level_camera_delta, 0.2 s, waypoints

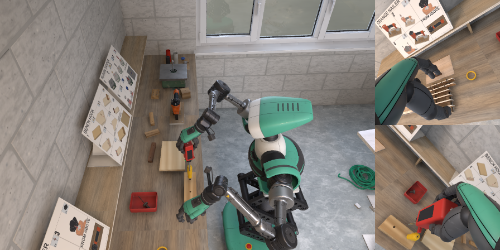R -22 1053 942, -2 100 5, -99 -1 -17, 36, tips 10 22 124, 22 71 125, 5 75 126, -13 67 122, -28 68 109. L -8 1089 613, 0 100 0, 97 0 23, 70, tips 15 -4 124, 24 -89 125, 7 -89 125, -10 -40 66, -21 -39 60. Base. Camera 2256, -2 69 73, 100 3 0

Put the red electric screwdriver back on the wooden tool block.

R500508500500500500485t503539484i498476492m500484496r501496499l500500500 L500500500500500500501t500500500i500501499m500500500r500500500l500500500 B500500500
